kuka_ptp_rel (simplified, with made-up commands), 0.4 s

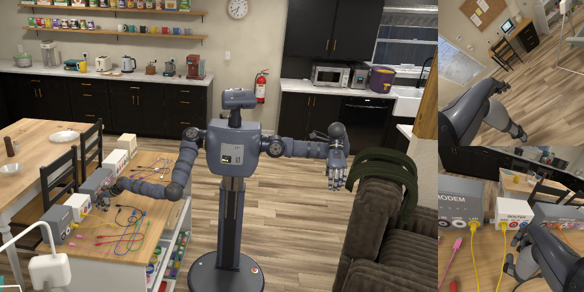R joints 59 3 103 101 -43 -47 10, 297 -690 81, 31 -16 -93, -46 -89 0, 8, tips 18 31 106, 18 64 108, 6 44 74, -10 40 66, -21 39 60. L joints 8 89 34 111 91 -95 20, 412 452 472, 0 0 -100, -100 0 0, 96, tips 15 12 123, 21 -106 124, 4 -106 125, -13 -107 122, -28 -104 102. Torso joints 800. Base. Camera 1731 119 1198, -90 -11 -42, -13 99 4

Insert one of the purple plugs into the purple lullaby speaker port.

R: PTP_REL {A1 0.05, A2 -0.03, A3 -0.01, A4 -0.13, A5 -0.20, A6 0.15, A7 0.15}
R: GRIP(8.0)
L: PTP_REL {A1 -0.16, A2 0.24, A3 -0.19, A4 -0.15, A5 0.08, A6 0.35, A7 -0.02}
SET_base({forward -109.2, left 0.0, turn_left 0.00})
